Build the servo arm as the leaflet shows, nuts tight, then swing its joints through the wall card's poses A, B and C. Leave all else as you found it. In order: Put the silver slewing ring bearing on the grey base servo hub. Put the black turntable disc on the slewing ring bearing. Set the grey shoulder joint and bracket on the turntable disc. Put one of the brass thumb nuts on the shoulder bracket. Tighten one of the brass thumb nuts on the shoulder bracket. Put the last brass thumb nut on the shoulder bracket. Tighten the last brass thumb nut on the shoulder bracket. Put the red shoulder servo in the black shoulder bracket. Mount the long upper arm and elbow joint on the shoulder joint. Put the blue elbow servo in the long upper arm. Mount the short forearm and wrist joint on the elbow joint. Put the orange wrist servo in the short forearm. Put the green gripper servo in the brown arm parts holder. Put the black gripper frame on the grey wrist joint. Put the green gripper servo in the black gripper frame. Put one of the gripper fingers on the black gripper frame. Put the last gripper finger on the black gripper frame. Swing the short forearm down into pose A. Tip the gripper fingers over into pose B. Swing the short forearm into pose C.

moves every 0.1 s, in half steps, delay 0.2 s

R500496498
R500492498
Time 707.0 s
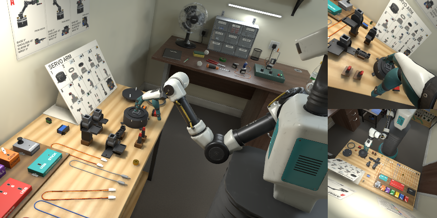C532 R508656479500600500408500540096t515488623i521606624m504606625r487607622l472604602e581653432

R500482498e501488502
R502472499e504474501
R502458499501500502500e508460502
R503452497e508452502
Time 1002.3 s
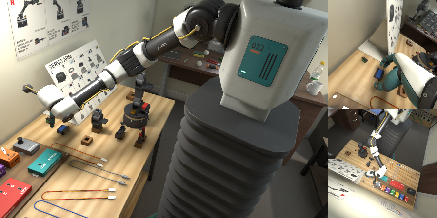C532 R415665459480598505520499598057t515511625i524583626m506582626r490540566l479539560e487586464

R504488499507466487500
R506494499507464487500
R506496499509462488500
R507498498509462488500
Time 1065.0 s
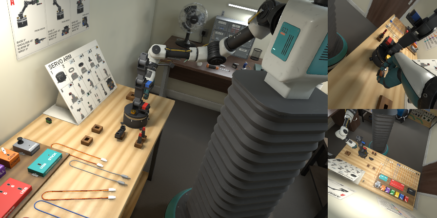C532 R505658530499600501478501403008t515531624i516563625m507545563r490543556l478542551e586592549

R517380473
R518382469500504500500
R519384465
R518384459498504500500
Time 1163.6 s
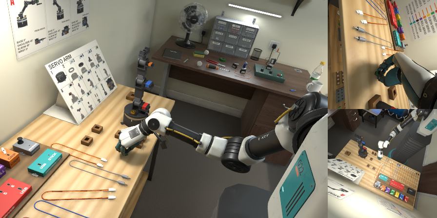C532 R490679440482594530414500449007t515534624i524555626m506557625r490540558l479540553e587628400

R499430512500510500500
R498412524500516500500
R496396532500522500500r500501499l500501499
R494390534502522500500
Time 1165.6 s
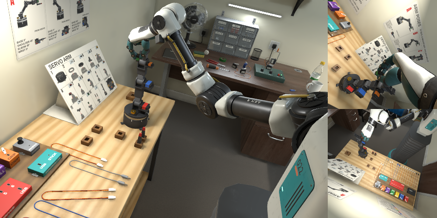C532 R490585483503593535401497516007t515534624i524555626m506557625r490542556l478542551e556587423

R517476559502514500500
R514496546504512501500
R510516527
R505526512502504500500
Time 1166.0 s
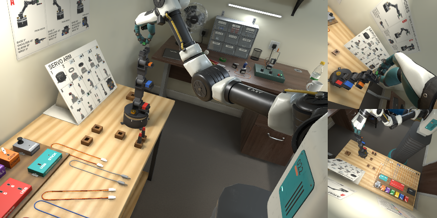C532 R494578498507593535404497529007t515534624i524555626m506557625r490542556l478542551e552577424

R502522500t504521492i497488495r499501500
hold
hold
hold
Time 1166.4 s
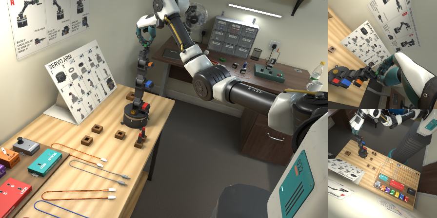C532 R495582500508593535405497530007t516534624i524555626m506556625r490543556l478542551e553579424

R503496497
hold
hold
R503496497
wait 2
R503500495
R501506494498502501500
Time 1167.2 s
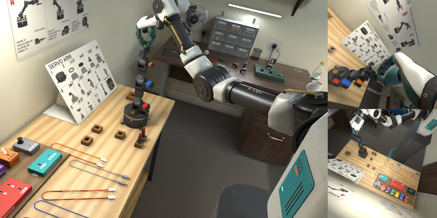C532 R495582500508593535405496530007t516534624i524555626m506556625r489543556l478542551e554580424

R501508496496504501500
R499506498496504501500
R499502496
hold
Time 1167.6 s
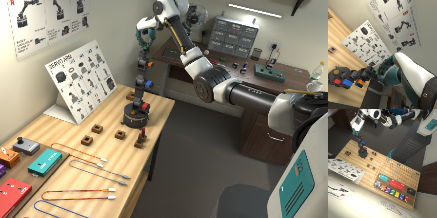C532 R495584500508594533405497532007t516534624i524555626m506556625r489543556l478542551e554580424

hold
hold
R503496497
R502500499
R502502499t502520492m500492496
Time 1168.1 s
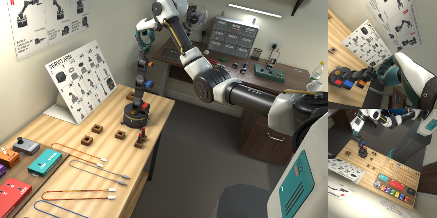C532 R494584500508594533405497532007t516534624i524555626m506556625r489543556l478542551e554580424

R503504497
R503502497
R503504497
hold
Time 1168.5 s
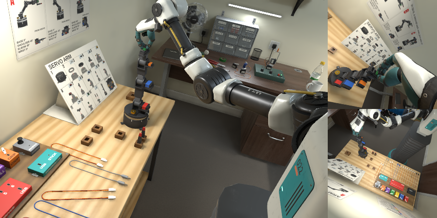C532 R494586500508594533405496532007t515534624i524555626m507557625r489543556l478542551e554581424

R503504497
R502492499
hold
hold
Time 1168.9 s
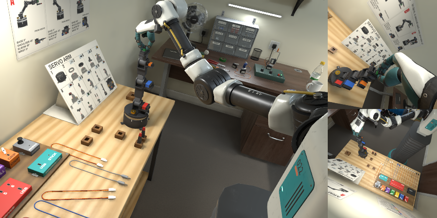C532 R494587500508594533405497532007t515535624i524555626m507557625r489543556l478542551e555582424

hold
hold
hold
R501496494
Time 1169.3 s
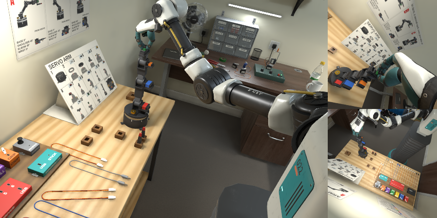C532 R494586500508594533405496532007t515535624i524555626m507557625r489543556l478542551e554581424

R501498494
R503502495
R503504497
R503504497
R503504497t504520493m499491495
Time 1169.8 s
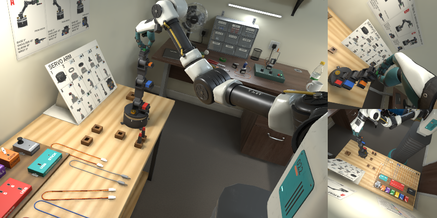C532 R494586500508594533405496532007t515535624i524556626m507557625r489543556l478542551e555582424

R503504497
R503506497
R501508496
hold
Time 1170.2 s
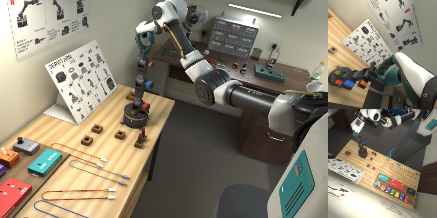C532 R494587500507594533405496532007t516534624i524555626m507556625r489543556l478542551e555583424

hold
R502496499500500500500
hold
hold
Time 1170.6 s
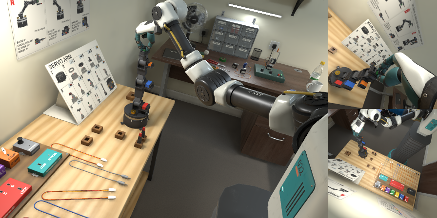C532 R494587500507594533405496532007t516534624i524555626m507556625r489543556l478542551e555583424

hold
hold
R503496497
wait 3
Rt502517495i498491497m499493498
Rt501506498i499496499m500497499
Rt500499500i500501500m500501500
Rt500497500i500503500m500503500
Rt500495500i500505500m500505500
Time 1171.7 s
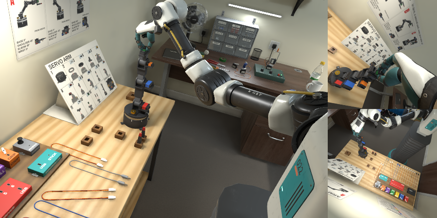C532 R494587500507594533405496532008t516534624i524556626m507557625r489543556l478542551e555583424

Rt500489500i501516500m500512500r500500503l500499501
Rt500493500i500512499m500510500r500500504l501498505
R501494496i500507499m500506500r501496505l500499504
Rr500498505l500499503
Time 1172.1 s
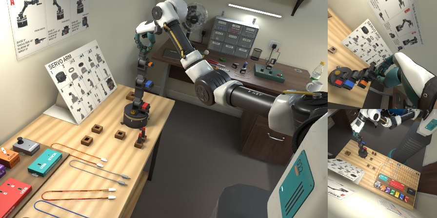C532 R494587500507594533406496533026t516526624i524567626m507566625r489543558l478541552e555583424

Ri500499500r500500503l501498503
Rr500501503l501498503
Rr500500502
Rr500499503
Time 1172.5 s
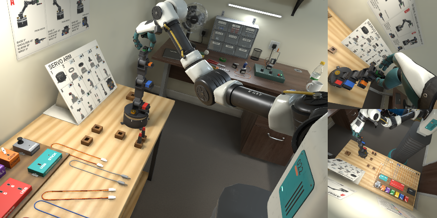C532 R494587500507594533406496532031t515524624i524570625m507569625r490541563l478538557e555582424

Rr500499501l500501501
Rr500500501
hold
R501488496l500500501
R501474496
R500462490
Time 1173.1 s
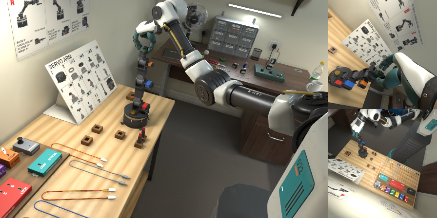C532 R494586500507594533405496532030t515524624i524569625m507569625r490541566l478539559e555582424

R497460479
R492470465500500500500
R488494454
R487522441498498500500
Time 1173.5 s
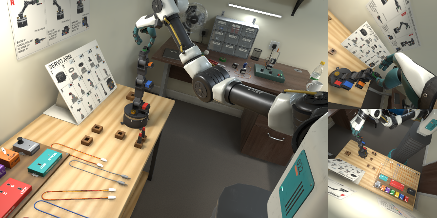C532 R493580497507594533406496532030t515524624i524569625m507569625r490541566l478539559e552580423

R486550429499498498500
R491570424
R498588423500498498500
R508596432499496498500
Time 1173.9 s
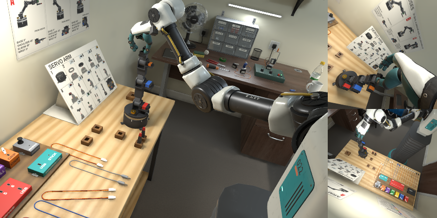C532 R490589484508594533405497532030t515524624i524569625m507569625r490541566l478539559e556592420

R515604444
R525606457
R533608467500498500500
R539608472500496498500
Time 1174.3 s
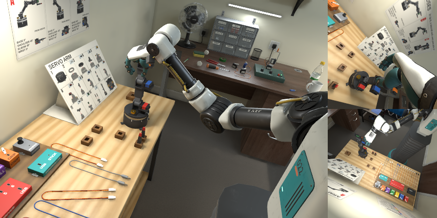C532 R493613472508594533405498530030t515524624i524569625m507569625r490541566l478539559e569607417

R542608479
R543608485498498500500
R542610487498498500500
R538608486
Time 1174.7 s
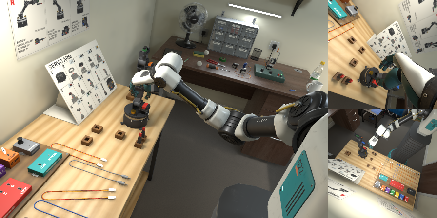C532 R500633468509594533404499528030t515524624i524569625m507569625r490541566l478539559e587615415

R528602486500498498500
R517590490
R506568493500498500500
R501544496
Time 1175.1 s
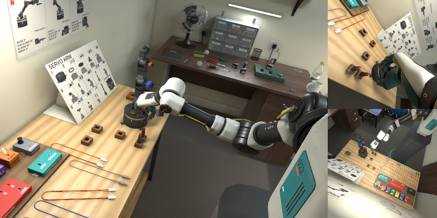C532 R506654466509594533404500527030t515524624i524569625m507569625r490541566l478539559e596621410

R500518498
hold
R500496498
hold
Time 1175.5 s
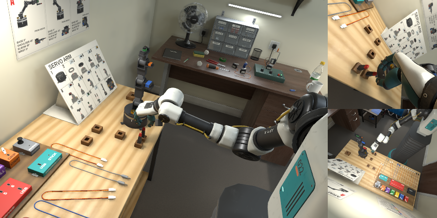C532 R506660466509594533404500527030t515524624i524569625m507569625r490541566l478539559e596623408

hold
hold
hold
R498496500
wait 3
Ri500501500
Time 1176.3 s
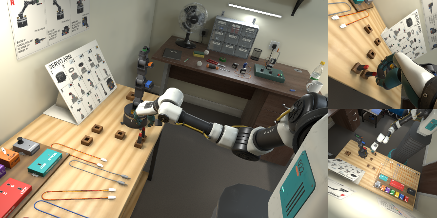C532 R506660466509594533404500527030t515524624i524569625m507569625r490541566l478539559e595623408

Rt499493501i498510502m499493496
Rt499480502i497523502m498481480
Rt500473500i495530499m499475462
Rt501474498i495525496m501484459
Rt500481497i494514497m501494474
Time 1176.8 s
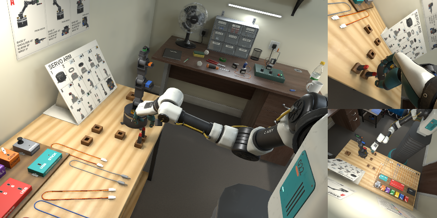C532 R506660466509594533404500527049t515506626i521592627m505549604r490541566l478539559e595623408

Rm501500487
Rt500496499m500500495
Rm500500497
R500498498t500504501i500495501
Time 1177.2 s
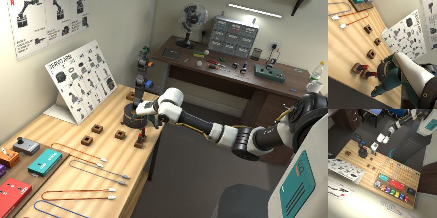C532 R506660466509594533404500527071t515488623i515605624m506544575r490541566l478539559e595623408

R500504498
R500508498t500512501i500488501
R500510498500498500500t500514500
R500512498t500512500
